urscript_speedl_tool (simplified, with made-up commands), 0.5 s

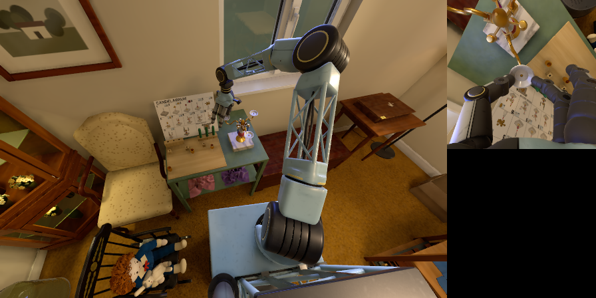R 14 710 782, 0 100 -1, -59 -1 -80, 32, tips 0 -25 176, 30 95 176, 0 30 178, -30 96 176. Base. Head -7 54. Camera 1741, 0 81 58, 100 0 0

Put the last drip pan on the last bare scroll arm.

speedl(in_tool([0.000, 0.000, 0.005, 0.00, 0.00, 0.00]), a=5)
rq_move(226)
set_thumb([0.000, 0.000, 0.000])
set_index([0.000, 0.000, 0.000])
set_middle([0.000, 0.000, 0.000])
set_ring([0.000, 0.000, 0.000])
set_base([0.000, 0.000, 0.000])
set_head([0.00, 0.00])
